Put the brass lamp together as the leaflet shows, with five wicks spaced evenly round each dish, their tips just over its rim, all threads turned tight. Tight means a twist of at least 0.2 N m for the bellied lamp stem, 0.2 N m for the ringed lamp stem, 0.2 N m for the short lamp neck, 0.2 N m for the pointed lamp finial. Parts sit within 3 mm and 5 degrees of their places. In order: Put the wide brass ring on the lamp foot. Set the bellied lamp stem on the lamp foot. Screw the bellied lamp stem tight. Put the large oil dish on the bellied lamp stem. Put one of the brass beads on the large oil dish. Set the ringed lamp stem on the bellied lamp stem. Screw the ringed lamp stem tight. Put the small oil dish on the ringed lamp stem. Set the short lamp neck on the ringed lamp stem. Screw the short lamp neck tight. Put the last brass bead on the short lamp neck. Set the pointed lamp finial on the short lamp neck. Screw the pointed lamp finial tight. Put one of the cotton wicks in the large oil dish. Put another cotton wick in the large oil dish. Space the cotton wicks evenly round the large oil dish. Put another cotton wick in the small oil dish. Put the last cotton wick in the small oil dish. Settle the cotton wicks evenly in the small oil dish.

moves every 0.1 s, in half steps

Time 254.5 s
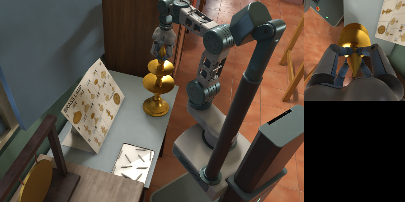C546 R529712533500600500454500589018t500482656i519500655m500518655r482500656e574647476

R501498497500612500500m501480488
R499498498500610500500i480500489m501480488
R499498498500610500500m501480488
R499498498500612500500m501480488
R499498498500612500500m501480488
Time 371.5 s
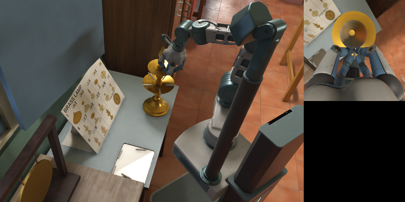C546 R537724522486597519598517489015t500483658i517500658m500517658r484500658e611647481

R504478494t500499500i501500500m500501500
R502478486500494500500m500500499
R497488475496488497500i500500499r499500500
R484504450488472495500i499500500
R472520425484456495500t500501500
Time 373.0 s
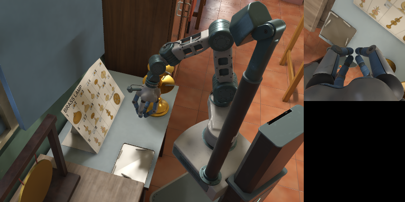C546 R506757476481596479535527590015t500483658i517500658m500517657r483500658e578650488

R439582445496440520500
R439582443496442520500
R441584444494442519500
R446584444493444517500
R446586444491446518500
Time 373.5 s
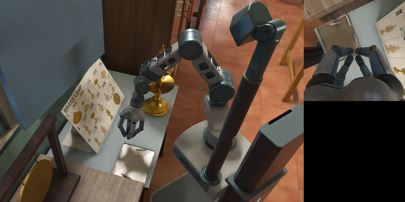C546 R491779460482591464480533592015t500483658i517500658m500517657r483500658e550663488

R448584445491450518500
R462568459492462515500
R477550476495476512500
R488526490
R496508497499498503500
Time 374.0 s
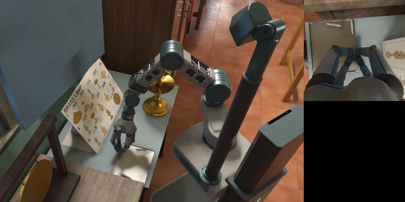C546 R483792452484588455455534583015t500483658i517500658m500517657r483500658e533677488

R500502500
hold
hold
hold
R498508492
R495516485
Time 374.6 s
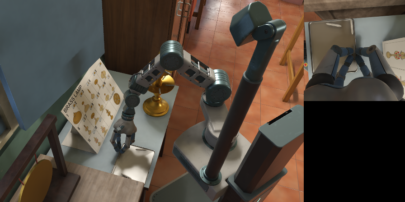C546 R483793452484588455455534583015t500483658i517500658m500517657r483500658e533678488

R496516482
R500510487
R509508491
R513506494
R512504496
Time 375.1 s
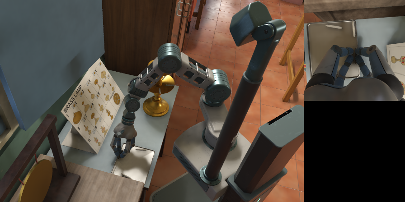C546 R484796448484588455455534583015t500483658i517500658m500517657r483500658e531679486

R513502496e513504498
R513502496e510500497
R512498496e508498498
R506490499e506490499
R502480504e513486503
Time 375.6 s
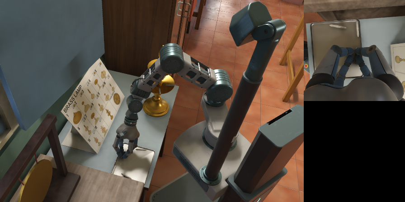C546 R487796448484588455455534583014t500483658i517500658m500517657r483500658e534678485

R500480513
R502484521
R503492516
hold
R500500500
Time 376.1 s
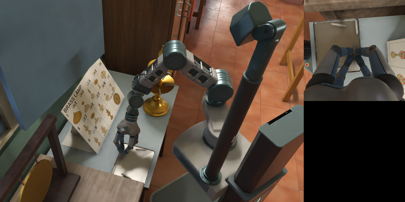C546 R488793451484588455455534583014t500483658i517500658m500517657r483500658e536676487

hold
hold
hold
R503486505
R504476509
